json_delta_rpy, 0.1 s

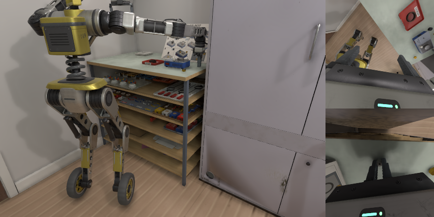R 405 -628 864, 0 0 -100, -98 20 0, 14. L 320 -142 1166, 0 0 -100, 20 -98 0, 110. Base. Camera -974 -631 1156, 90 17 -41, 18 -98 -3

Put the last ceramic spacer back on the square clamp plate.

{"right": {"position": {"x": 0.2, "y": 0.0, "z": 6.3}, "rotation": {"roll": 0.0, "pitch": 0.0, "yaw": 0.5}, "grip": 0.00}}
